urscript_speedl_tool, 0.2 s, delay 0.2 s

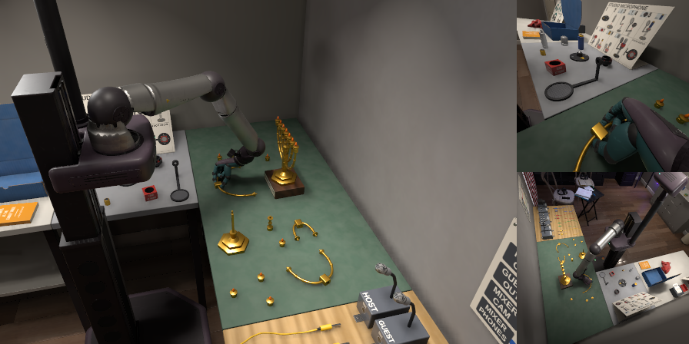R -160 1008 1333, -29 90 -33, -74 0 67, 12, tips 15 27 124, 16 64 125, 6 44 70, -10 40 62, -21 40 56. Base. Camera 1024, 0 58 82, 100 0 0

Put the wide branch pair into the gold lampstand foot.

speedl(in_tool([0.012, -0.002, -0.024, 0.00, 0.00, 0.00]), a=5)
rq_move(255)
set_thumb([0.000, 0.000, 0.000])
set_index([0.000, 0.000, 0.000])
set_middle([0.000, 0.000, -0.009])
set_ring([0.000, 0.004, -0.008])
set_little([-0.002, 0.004, -0.006])
set_base([0.000, 0.000, 0.00])
